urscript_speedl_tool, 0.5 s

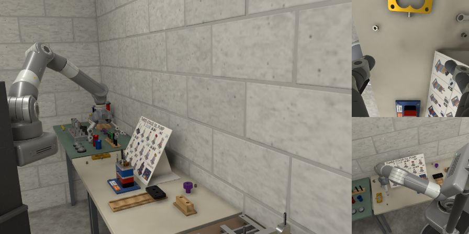R -444 490 1785, 0 100 -1, 91 0 42, 125, tips 0 -75 176, 30 123 158, 0 73 178, -30 122 159. Base. Camera 645, -1 21 98, 100 3 0

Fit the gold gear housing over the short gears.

speedl(in_tool([0.186, -0.009, 0.114, 0.00, 0.00, 0.02]), a=5)
rq_move(45)
set_thumb([0.000, 0.000, 0.000])
set_index([0.000, 0.000, 0.000])
set_middle([0.000, 0.000, 0.000])
set_ring([0.000, 0.000, 0.000])
set_base([0.000, 0.000, 0.000])
